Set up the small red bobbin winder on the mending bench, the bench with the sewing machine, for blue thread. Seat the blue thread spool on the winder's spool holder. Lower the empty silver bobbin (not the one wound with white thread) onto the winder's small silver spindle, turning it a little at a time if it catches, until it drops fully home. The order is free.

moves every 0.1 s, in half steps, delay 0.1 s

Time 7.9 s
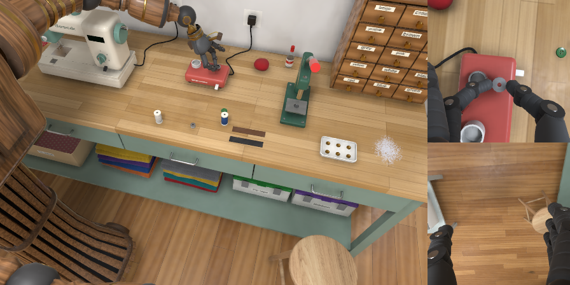C555 R488694258500600500527500596126t500425645i523574647m500574647r477574647e410664280 L495723508543590490476501403018t500519644i523409639m500484645r477409639e391639497

L491500540
L494500527500498500500
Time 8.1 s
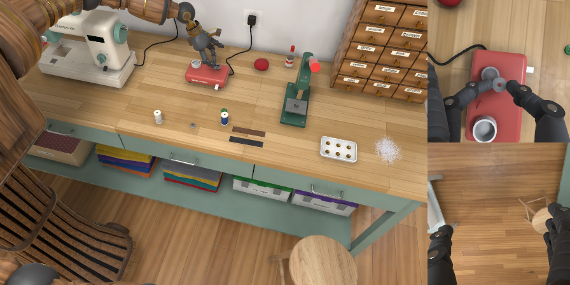C555 R488694258500600500527500596126t500425645i523574647m500574647r477574647e410664280 L494722513543590490477500403018t500519644i523409639m500484645r477409639e391639497

hold
hold
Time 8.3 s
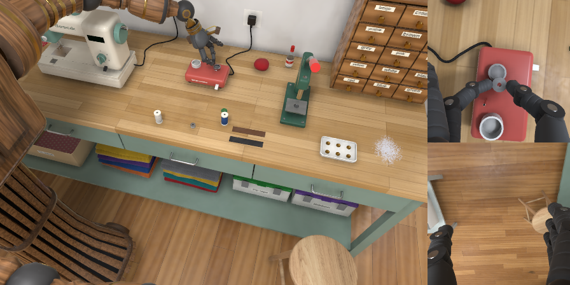C555 R488694258500600500527500596126t500425645i523574647m500574647r477574647e410664280 L493723516543590490477500403018t500519644i523409639m500484645r477409639e392640497

hold
hold
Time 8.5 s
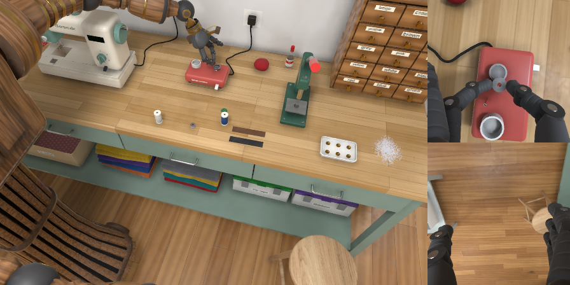C555 R488694258500600500527500596126t500425645i523574647m500574647r477574647e410664280 L493723515543590490477500403018t500519644i523409639m500484645r477409639e392640497

L514508500
L528520498
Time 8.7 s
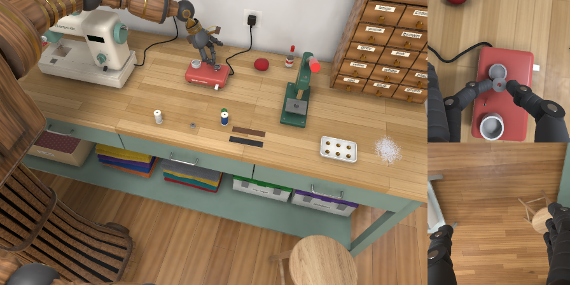C555 R488694258500600500527500596126t500425645i523574647m500574647r477574647e410664280 L493723516543590491477501403018t500519644i523409639m500484645r477409639e392640497

L523522495
L510516499
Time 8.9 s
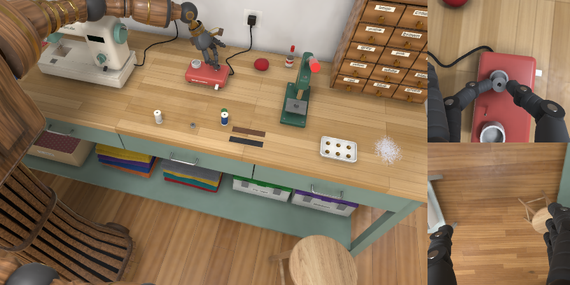C555 R488694258500600500527500596126t500425645i523574647m500574647r477574647e410664280 L497725515543590490477500403018t500519644i523409639m500484645r477409638e394648493

L500512500
L496508499
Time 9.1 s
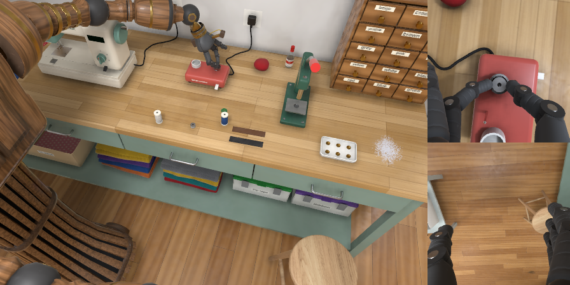C555 R488694258500600500527500596126t500425645i523574647m500574647r477574647e410664280 L498727515543590490477500403018t500519644i523409639m500484645r477409638e395651492

L498504500
hold
